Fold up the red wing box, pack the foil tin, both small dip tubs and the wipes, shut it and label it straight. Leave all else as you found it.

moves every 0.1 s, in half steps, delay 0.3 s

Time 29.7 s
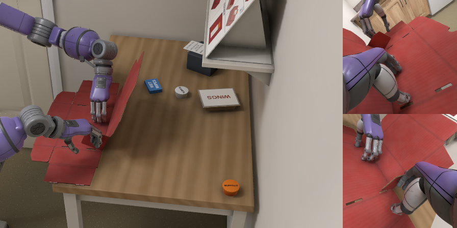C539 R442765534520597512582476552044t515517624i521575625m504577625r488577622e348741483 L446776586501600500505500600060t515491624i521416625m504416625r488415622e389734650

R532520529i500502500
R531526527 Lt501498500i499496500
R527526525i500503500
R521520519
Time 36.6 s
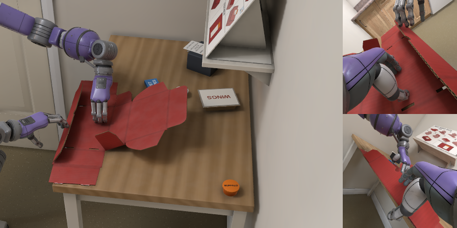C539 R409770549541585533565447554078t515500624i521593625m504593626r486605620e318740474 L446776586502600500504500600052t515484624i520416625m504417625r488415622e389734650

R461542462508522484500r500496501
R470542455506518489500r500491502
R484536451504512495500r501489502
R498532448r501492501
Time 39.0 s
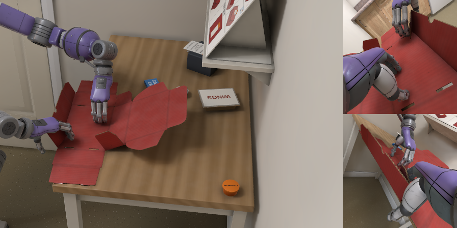C539 R416774546523596517576471558082t515499624i521596625m504594626r487595622e332735472 L446776586502600500504500600052t515484624i520416625m504417625r488415622e389734650

R505436491489476511500
R498438489493476508500
R491452478503484499500
R484472468514496486500
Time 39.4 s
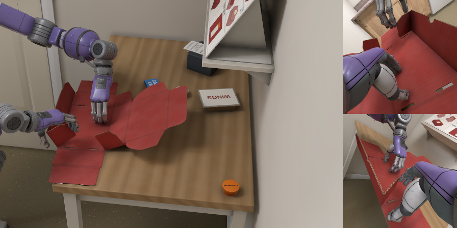C539 R420761541521596518570473566081t515499624i521595625m504594626r487595622e337726468 L446776586502600500504500600052t515484624i520416625m504417625r488415622e389734650

R479492464521504478500
R479500464524506475500
R482506470521506478500
R482514474518506481500e452482492
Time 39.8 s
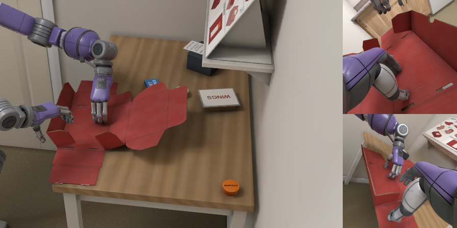C539 R418752536524594524562466570081t515499624i521594626m504594626r487595622e335717463 L446776586502600500504500600052t515484624i520416625m504417625r488415622e389734650

R483518477516506485500e449518504
R482528478514506486500e442554519
R479540477515506484500e426586536
R475544476515504484500
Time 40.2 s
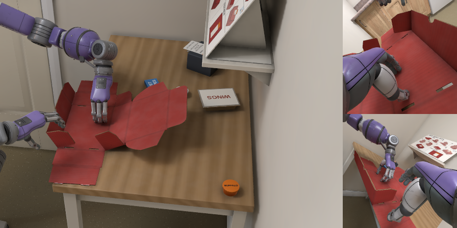C539 R414753530540584536558446561081t515499624i521594626m504594626r487595622e322710459 L446776586502600500504500600052t515484624i520416625m504417625r488415622e389734650

R468552471515506482500
R463564467519508477500
R458572465522508476500e433604620
R455578466523508474500e458580612
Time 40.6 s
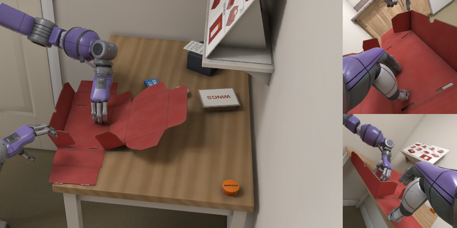C539 R409761525551574544553433551081t515499624i521594626m504594626r487595622e307726466 L446776586502600500504500600052t515484624i520416625m504417625r488415622e389734650

R461578468522506476500
R468576471521506478500
R484576479515506482500e535548567
R507574492507502492500e552538543
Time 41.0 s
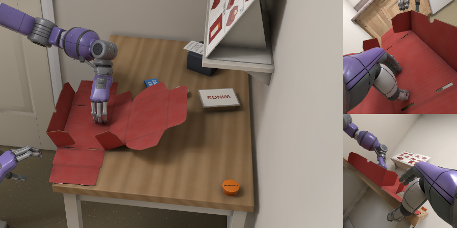C539 R400776517566555551542416535081t515499624i521594626m504594626r487595622e291749491 L446776586502600500504500600052t515484624i520416625m504417625r488415622e389734650

R520564497503498499500
R522552498
R517534500
hold
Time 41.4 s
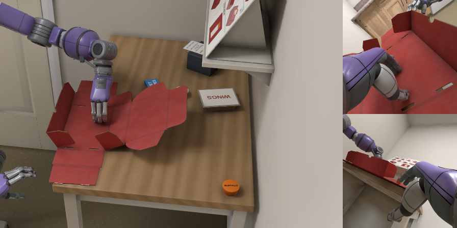C539 R397791513573542554533409525081t515499624i521594626m504594626r487595622e297759505 L446776586502600500504500600052t515484624i520416625m504417625r488415622e389734650

hold
hold
hold
hold
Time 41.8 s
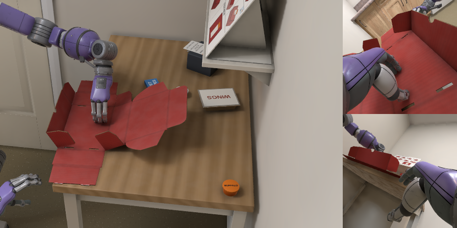C539 R400797513573542554533409525081t515499624i521594626m504594626r487595622e305761506 L446776586502600500504500600052t515484624i520416625m504417625r488415622e389734650

hold
hold
R501500503
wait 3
L493526506503504503500
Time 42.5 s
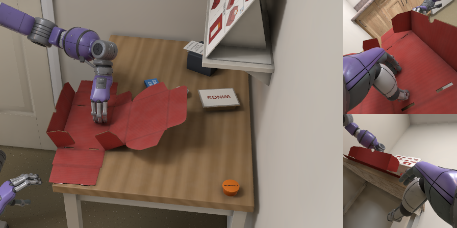C539 R400797513573542554534409526081t515499624i521594626m504594626r487595622e304761506 L446776586502600500504500600052t515484624i520416625m504417625r488415622e389734650

L492526505503506503500
L489526507504508501500
L487526506504508501500
hold
L493526506503502503500
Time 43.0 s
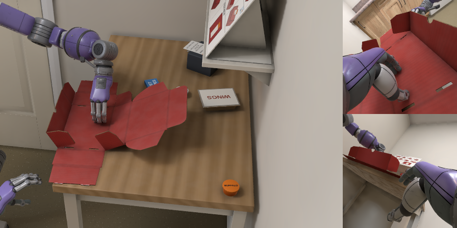C539 R400797513573542554534409526081t515499624i521594626m504594626r487595622e304761506 L446776585501600500507500600052t515484624i520417625m504418625r488415622e390733649

hold
hold
L493522506
L491516507
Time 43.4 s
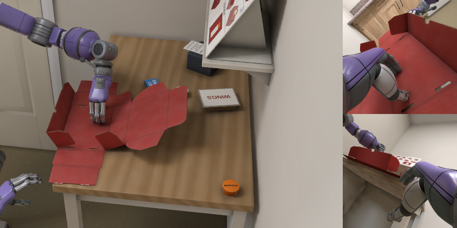C539 R400797513573542554534409526081t515499624i521594626m504594626r487595622e304761506 L445776585502600500510500600053t514485624i520417625m504417625r488415622e390733649

L489514507503502503500
R500500500 L487514506
L485514505504504501500
L485514505
hold
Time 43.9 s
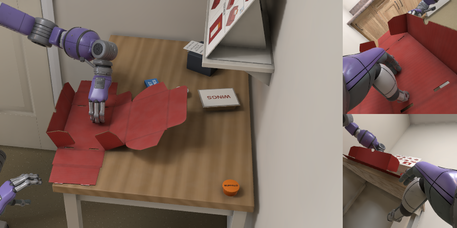C539 R400797513573542554534409526081t515499624i521594626m504594626r487595622e304761506 L444775586501600500510500599056t514487624i520416625m504417625r488415622e389734650

hold
hold
L491514507
L487514512
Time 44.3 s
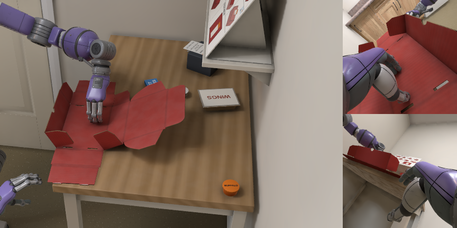C539 R400797513573542554534409526081t515499624i521594626m504594626r487595622e304761506 L443775586501600500512500599057t515489624i520416625m504417625r488415622e389734651

L486514514
L488514515
L492520510
L495524507
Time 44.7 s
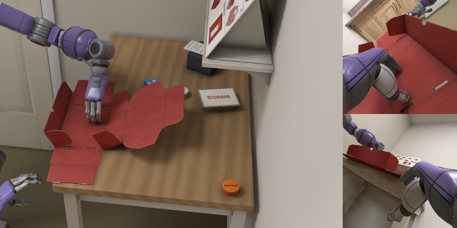C539 R400797513573542554534409526081t515499624i521594626m504594626r487595622e304761506 L441775587501600500512500599057t515489624i520416625m504417625r488415622e388734652

L496526505
hold
hold
R524502498500498500500t500503500i500499500m500498500r500497500
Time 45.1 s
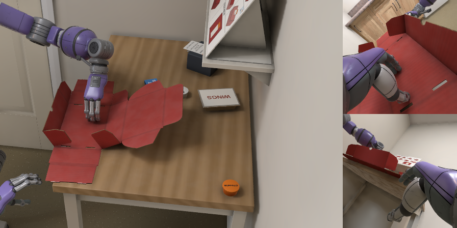C539 R400797513573542554534409526081t515499624i521594626m504594626r487595622e304761506 L441776588502600500512500599058t515489624i520416625m504416625r488415622e387735653

R546502496500496500500t500509500i500493500m500492500r500495500
R553496496500494500500t500505500i500490500m500495500r500495500
R548486497499492502500t500505500i500497500m500495500r500495500
R531466497499490504500t500504500i500497500m500496500r500495500
R512448496497492503500t500505501i500499500m500498500e483486470
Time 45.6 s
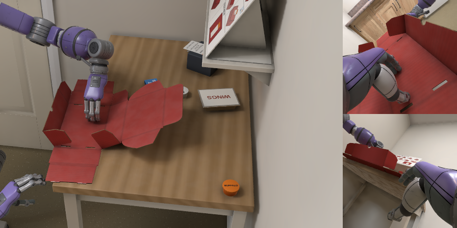C539 R405797513572542555533409526074t515502624i521592626m504591626r487592622e310762505 L441776588501600500512500599058t515489624i520416625m504417625r488415622e387735653

R503442499497494503500t501517499i500491499m500496499
R503438503497494503500t502529495i499484498m500492498
R504436512497494503500t500496500i500501500m500501500
R505434521499496504500
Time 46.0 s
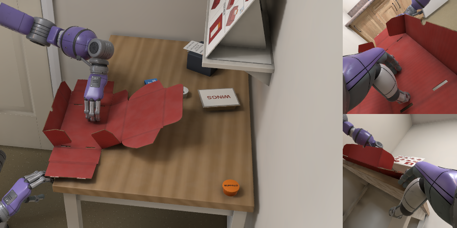C539 R411790512568544559533410529062t515508625i521586626m504585626r488584621e314760501 L441776588501600500512500599058t515489624i520416625m504417625r488415622e387735653

R506434528499494504500m500507501e481482476
R508438531497490503500t500494500
R513446533494480504500m500503501
R519454535494472504500m500501500
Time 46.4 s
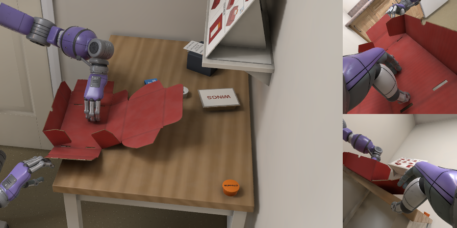C539 R411776515564547561534412533052t515515625i521582626m504582625r487585622e308757496 L441776588501600500512500599058t515489624i520416625m504417625r488415622e387735653

R521462536493468506500m500499500
R522464538491468507500i500503500
R523468541486472510500
R524472543481476512500m500499500e558466464
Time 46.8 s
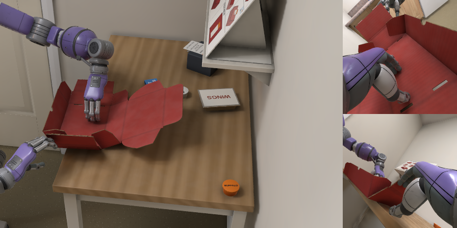C539 R413764522553552567531414541060t515510625i521583626m504586626r487585622e311752488 L441776588501600500512500599058t515490624i520416625m504417625r488415622e387735653

R525478541477480510500e557464468
R522482538475482510500i500503500
R519486539474482512500
R516488538475482510500
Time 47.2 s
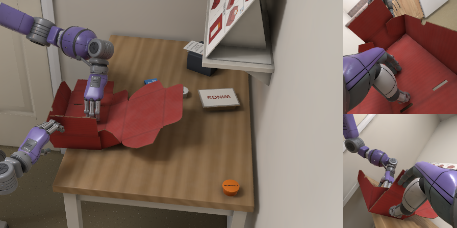C539 R417757531534562570527422556060t515509625i521583626m504585626r487585622e325746481 L441776588501600500512500599058t515490624i520416625m504417625r488415622e387735653

R513490535476484508500
R511490528476486508500
R511488500481490506500
R512484468484494503500i501503499
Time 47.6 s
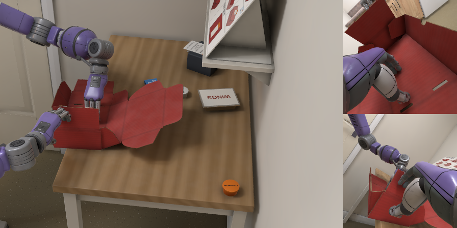C539 R420754539520577561523436573060t515509625i521584626m504585626r487585622e337740477 L441776588501600500512500599058t515490624i520416625m504417625r488415622e387735653

R514480439481494504500
R516474425479492505500
R516468423478490507500i500501500
R517462427474490505500i499498501
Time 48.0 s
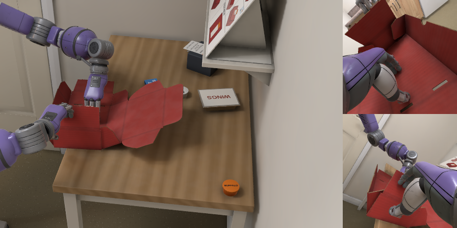C539 R422752539512586549519449584061t515509625i521585625m504585626r487585622e345734476 L441776588501600500512500599058t515489624i520416625m504417625r488415622e387735653

R516446453471490504500
R513434482468490505500
R513440518468490505500
R511458549471490504500e554464520
